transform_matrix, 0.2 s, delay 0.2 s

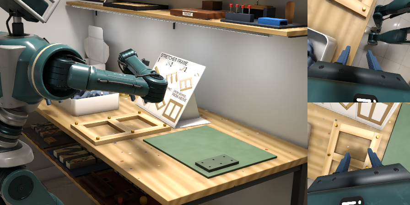R 518 -71 941, 40 13 -91, 31 -95 0, 53. L 322 293 889, 0 -42 -91, -100 -1 0, 50. Base. Camera -669 -1429 1445, 66 70 -28, 73 -68 1
right matrix: 0.861 0.313 0.400 0.518 0.284 -0.950 0.132 -0.071 0.421 0.000 -0.907 0.941; gripper: 0.053
left matrix: 0.006 -1.000 0.003 0.322 -0.907 -0.007 -0.420 0.293 0.420 0.000 -0.907 0.889; gripper: 0.050
base: 0.000 0.000 0.000

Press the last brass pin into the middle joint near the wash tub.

right matrix: 0.892 0.193 0.408 0.528 0.176 -0.981 0.078 -0.134 0.415 0.003 -0.910 0.959; gripper: 0.062
left matrix: 0.006 -1.000 0.003 0.322 -0.908 -0.007 -0.419 0.293 0.419 0.000 -0.908 0.889
